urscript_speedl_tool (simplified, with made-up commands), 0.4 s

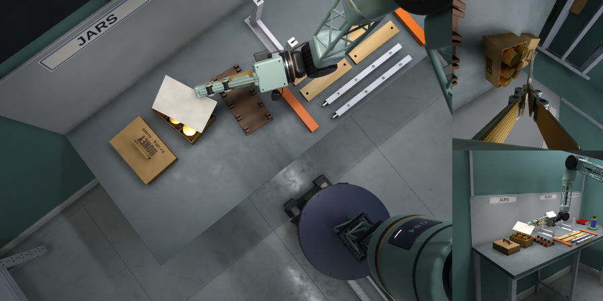R -64 925 273, -96 21 -20, -9 -88 -47, 5. Camera 1104, 0 99 10, 100 0 0

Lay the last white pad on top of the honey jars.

speedl(in_tool([0.044, -0.055, 0.032, -0.02, -0.31, 0.56]), a=5)
rq_move(255)
